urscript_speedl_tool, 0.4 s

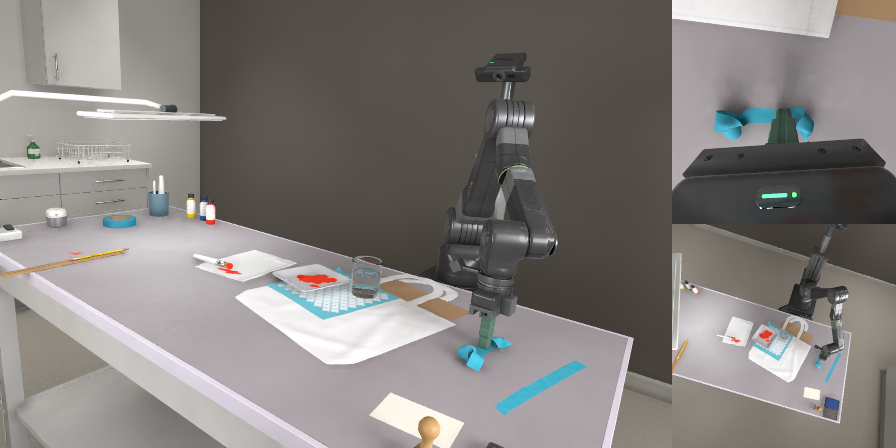R 342 437 862, 0 100 0, 64 0 77, 0. Camera 450, 2 23 97, 100 -7 0

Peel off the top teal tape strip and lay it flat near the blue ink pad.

speedl(in_tool([-0.004, 0.014, 0.000, 0.00, 0.00, 0.00]), a=5)
rq_move(255)
